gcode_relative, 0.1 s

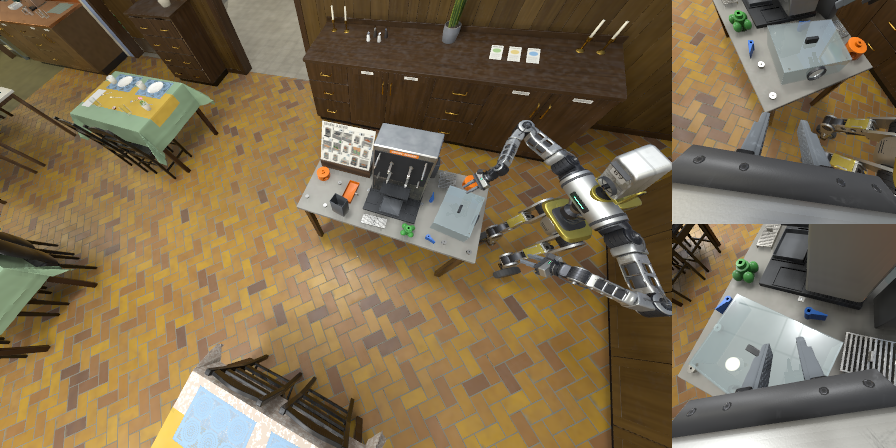R 483 -303 234, 64 -1 -76, -2 -100 0, 34. L 434 208 336, 23 -60 -76, -93 -36 0, 40. Base. Camera 1305 346 1571, 4 -41 -91, -98 18 -12

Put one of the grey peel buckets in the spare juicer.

T1 G91 G1 X2.6 Y-23.8 Z-1.1 A0.0 B0.2 C-1.6 S34.2
